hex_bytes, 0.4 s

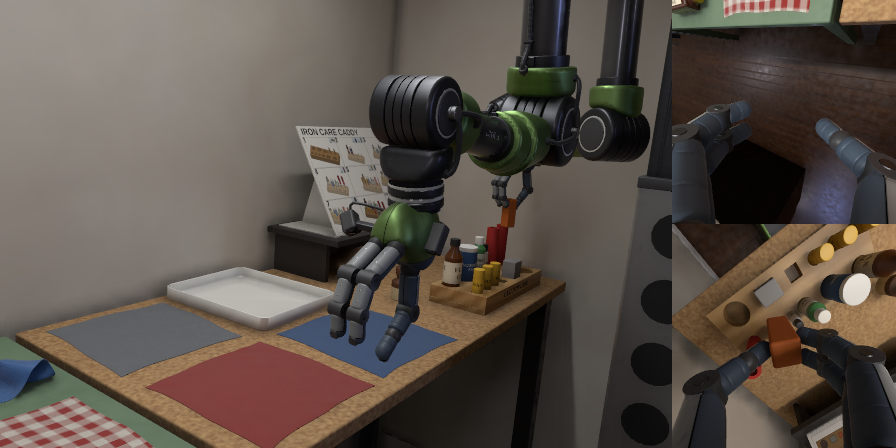R 453 201 1482, -14 99 -8, -90 -16 -40, 22, tips 0 -19 145, 12 19 146, -12 20 146. L 47 224 572, -32 86 -40, 54 52 67, 60, tips 0 39 145, 12 -38 146, -12 -38 146. Base. Camera 1226, 1 19 98, 100 -6 0

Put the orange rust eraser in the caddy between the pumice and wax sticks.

9AA9579207F988E4FEF1B80080080080080080080080080080080080080080080084B800800800800800800800800800800800800
